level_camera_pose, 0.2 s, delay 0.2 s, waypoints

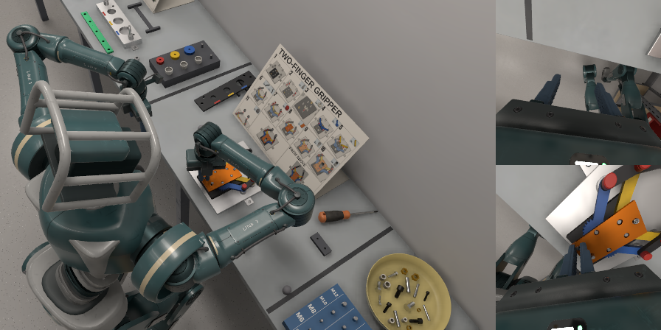R 14 1145 676, 0 100 0, 99 0 14, 8. L -197 1089 823, 0 100 0, 56 0 -83, 65. Base. Camera 1995, 11 84 53, 99 -13 0
R503786419500600500599500514008 L451772456500600500556500417065 B500500500

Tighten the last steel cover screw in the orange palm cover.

R504787419499600500587501451005
